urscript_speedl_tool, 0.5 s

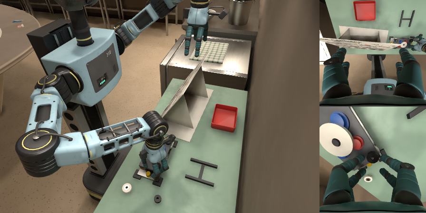R -55 668 406, -8 99 -6, 60 0 -80, 33, tips 19 -25 131, 19 25 131, -19 25 131, -19 -24 131. L 120 328 704, 0 100 0, -37 0 -93, 112, tips 19 66 131, 19 -66 131, -19 -66 131, -19 66 131. Base. Camera 729, -3 67 75, 100 5 0

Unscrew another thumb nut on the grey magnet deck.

speedl(in_tool([0.001, 0.001, 0.001, 0.00, 0.00, -0.03]), a=5) # right
rq_move(205) # right
set_thumb([0.000, 0.010, 0.001]) # right
set_index([0.000, -0.006, 0.001]) # right
set_middle([0.000, -0.016, 0.001]) # right
set_ring([0.000, 0.016, 0.000]) # right
speedl(in_tool([0.000, 0.000, 0.000, 0.00, 0.00, 0.00]), a=5) # left
rq_move(0) # left
set_thumb([0.000, 0.000, 0.000]) # left
set_index([0.000, 0.000, 0.000]) # left
set_middle([0.000, 0.000, 0.000]) # left
set_ring([0.000, 0.000, 0.000]) # left
set_base([0.000, 0.000, 0.000])
